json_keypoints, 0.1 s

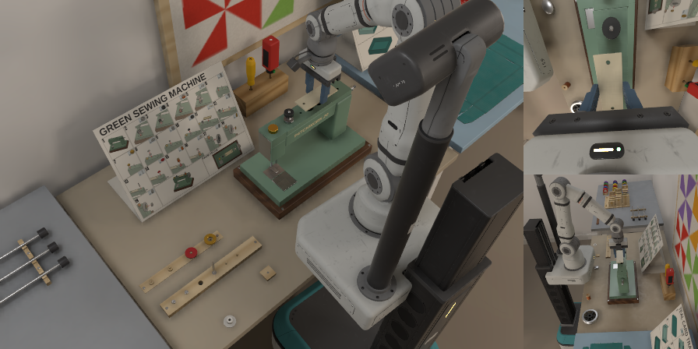R 396 -58 1064, -1 0 -100, 100 7 -1, 43. Base. Camera -357 694 2079, 49 -37 -79, -60 -80 0
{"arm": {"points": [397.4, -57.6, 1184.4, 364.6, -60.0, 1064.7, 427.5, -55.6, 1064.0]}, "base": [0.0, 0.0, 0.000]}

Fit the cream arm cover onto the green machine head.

{"arm": {"points": [405.4, -57.5, 1173.7, 377.9, -59.5, 1053.9, 430.9, -55.8, 1053.5]}, "base": [0.1, 0.0, 0.000]}
